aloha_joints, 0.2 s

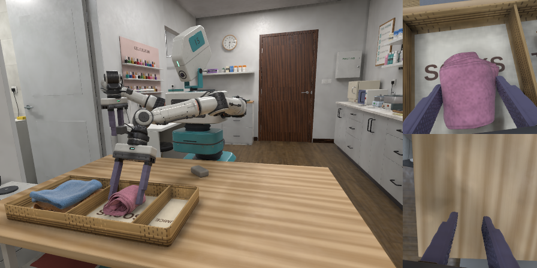R joints 132 53 -111 109 -63 95 -40, 400 -250 943, 0 0 -100, 100 5 0, 39. L joints 99 5 -112 45 -90 62 54, 729 97 815, 47 5 -88, 18 -98 4, 84. Torso joints 212. Base. Camera 1221 607 1137, -88 -43 -19, -44 90 -3
[1.728, 0.085, -1.950, 0.784, -1.566, 1.085, 0.948, 0.66, 2.299, 0.920, -1.931, 1.902, -1.096, 1.660, -0.700, 0.31, 0.212, 0.000, 0.000, 0.000]

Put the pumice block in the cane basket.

[1.790, 0.119, -1.937, 0.864, -1.558, 1.126, 0.968, 0.66, 2.299, 0.920, -1.931, 1.903, -1.096, 1.660, -0.700, 0.31, 0.212, 0.000, 0.000, 0.000]
